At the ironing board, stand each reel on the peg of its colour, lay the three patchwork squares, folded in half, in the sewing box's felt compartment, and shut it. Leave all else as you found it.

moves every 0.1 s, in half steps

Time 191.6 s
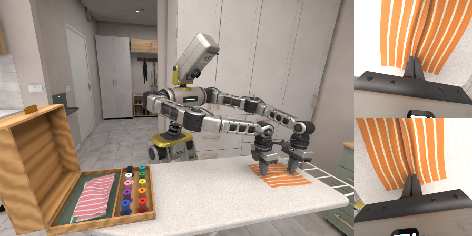C515 R600605410517599503517500401002e519543408 L634605416493600499482500598002e611540483

R499478499 L500478500
R499472499 L500472503
R499470499 L501468501
R500466500 L501464499
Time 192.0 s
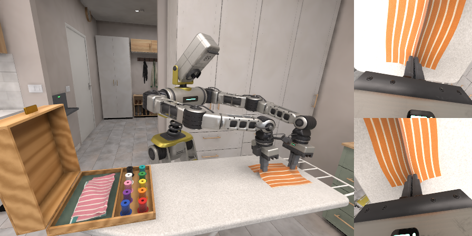C515 R600599410517598503517500402002e518540407 L634599416493600499483500598002e612537484

R500460500 L500460500501500501500
R500458500 L500458500
R500458500 L500458500
R500458500 L500458500
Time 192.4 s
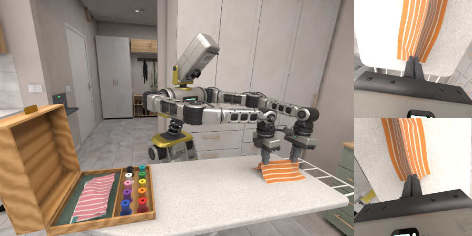C515 R600589410517598503517500401002e518536406 L634590416493600499483499598002e612533484

R500458503 L501458501
R500460506 L501460504500502500500
R500462511497502500500 L501462507496504498500
R500464514493504498500e501470501 L501464513492504500500e526476533
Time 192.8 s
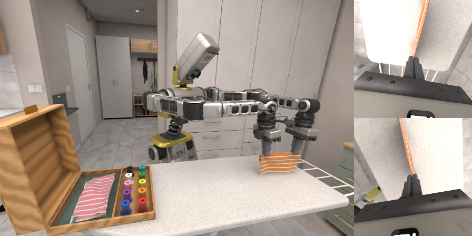C515 R599581412517598501516498401002e518531406 L634581417493600497484502599002e614529486

R501464518492506500500 L502464514492504500500
R501464521492506500500 L501464516492504500500
R499466523492504500500 L501466516492506500500
R499466523490504498500 L502466517492506500500
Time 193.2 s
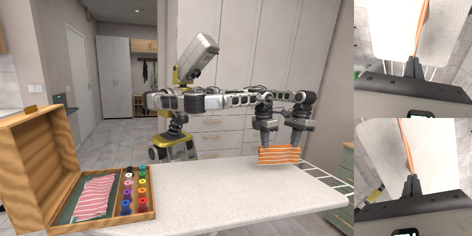C515 R599573416518598494512491401002e519525407 L634573421493599491488508599002e619525494

R501466524490506498500 L501464516490506498500
R501468521492506500500 L502468514490506498500
R501480513 L501480510
hold
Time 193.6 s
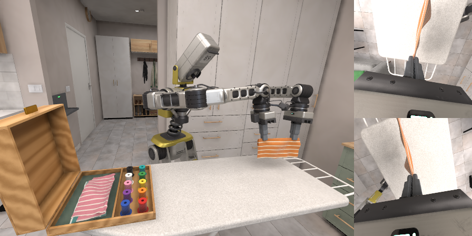C515 R600567420518598488509486401002e520521409 L635567424494599486491514599002e621523501

R499500499
hold
hold
hold
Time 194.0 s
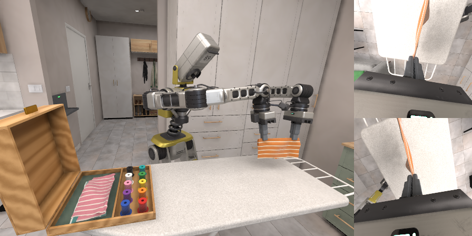C515 R600567420518598489509487401002e520521409 L635567423494599486491513599002e621522501

hold
hold
hold
hold
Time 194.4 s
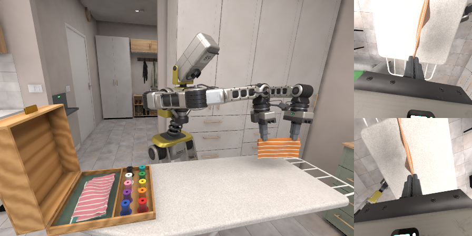C515 R600567420518598489509487401002e520521409 L635567423494599486491513599002e621522501

hold
hold
hold
hold
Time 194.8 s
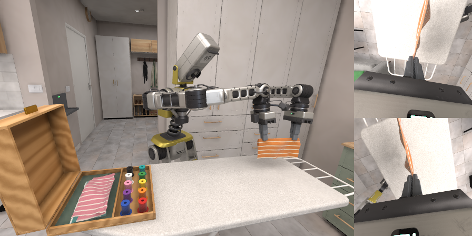C515 R600567420518598489509487401002e520521409 L635567423494599486491513599002e621522501

hold
hold
hold
B500500499
B500500494
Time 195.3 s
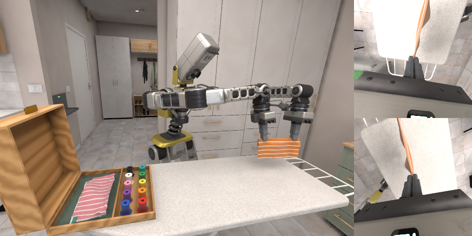C515 R600567420518598489509487401002e520521409 L635567423494599486491513599002e621522500

B500500486
R500500500 B500500478
R499500499 L500500497 B500500471
B500500464
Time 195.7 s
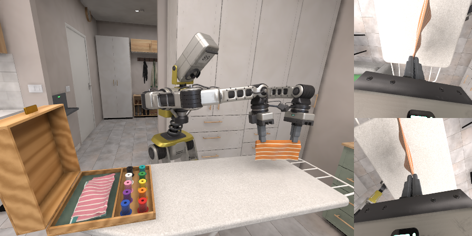C515 R594567414518598487503487401002e514521408 L629567415493599487497513599002e621522493

L499500499 B500500458
B500500451
B500500445
R498500499 L498500499 B500500440
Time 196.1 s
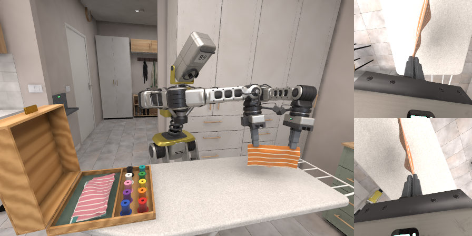C515 R580567402516598485488487402002e499521407 L615567397491599488512513598002e618522475

B500500435
B500500430
B500500426
B500500424
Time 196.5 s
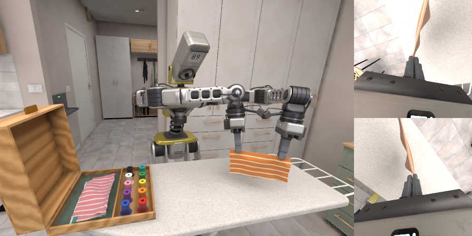C515 R559567389513598482471487405002e479521410 L593567379489599490530513595002e609522452

B500500421
B500500419
R498500499 L498500499 B500500418
B500500418
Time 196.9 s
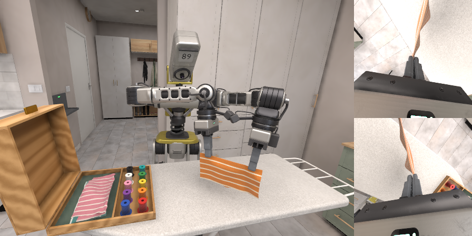C515 R525567378507598480446487417002e456521419 L555567359487599493555513583002e592522427

B500500418
B500500419
R500500502500502502500 B500500421
B500500424
